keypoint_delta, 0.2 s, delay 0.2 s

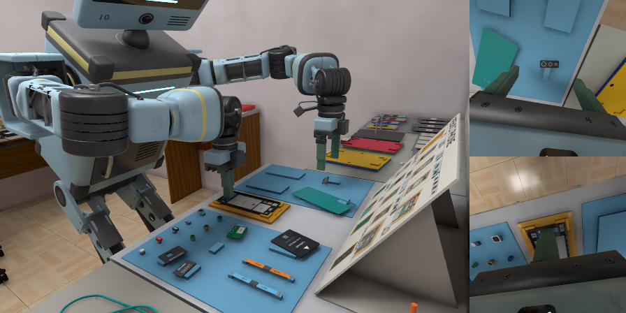R -32 322 708, 1 100 0, 58 0 81, 0. L 244 276 792, 0 100 0, 58 0 82, 100. Base. Camera 1098, -2 31 95, 100 5 0

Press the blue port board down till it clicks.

R496519499498501497503501504 L500500500500500500500500500
